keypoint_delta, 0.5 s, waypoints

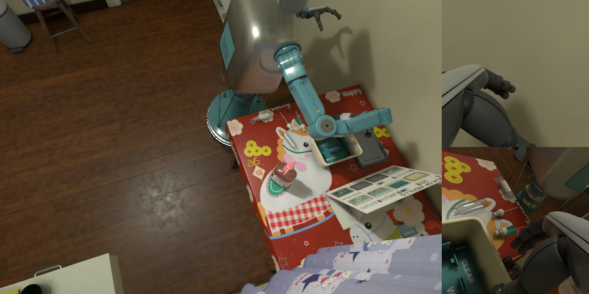R 626 1236 604, -3 99 -12, -77 6 64, 59, tips 15 10 124, 21 84 125, 5 84 125. L 615 1118 1179, 58 14 -80, -81 22 -54, 96, tips 15 12 123, 21 -106 124, 4 -106 125. Base. Camera 2061, 3 93 38, 100 -3 0

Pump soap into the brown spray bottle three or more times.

R492515555512499512492496459t500500500i500501500m500500500 L500500500t500500500 B500500500
